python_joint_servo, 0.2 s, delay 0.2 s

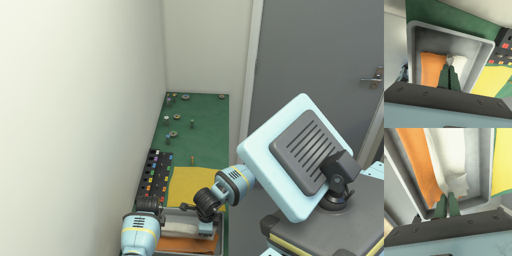R joints 103 -10 -94 77 -103 91 -138, 431 119 68, 11 -10 -99, 71 -69 14, 8. L joints 98 51 -85 94 -98 69 -91, 559 259 67, 20 -20 -96, 68 -67 28, 2. Torso joints 456. Base. Camera -149 645 1148, 62 -50 -60, -62 -78 0
right.servo_j([1.798, -0.170, -1.640, 1.351, -1.798, 1.590, -2.410])
right.gripper.move(0.008)
left.servo_j([1.708, 0.882, -1.488, 1.646, -1.711, 1.209, -1.588])
left.gripper.move(0.002)
torso.move(0.456)
base.move(0.000, 0.000, 0.000)

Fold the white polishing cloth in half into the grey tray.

right.servo_j([1.775, -0.227, -1.674, 1.329, -1.823, 1.585, -2.369])
right.gripper.move(0.006)
left.servo_j([1.658, 0.957, -1.488, 1.708, -1.735, 1.133, -1.601])
left.gripper.move(0.003)
